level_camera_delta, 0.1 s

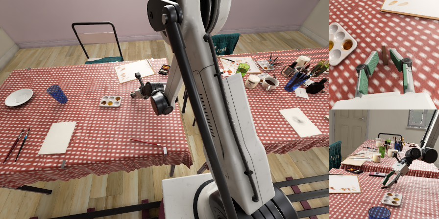R -194 650 614, -57 65 50, 66 0 75, 28. Camera 670, 0 80 60, 100 0 0

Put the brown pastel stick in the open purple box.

R500500500500500500479
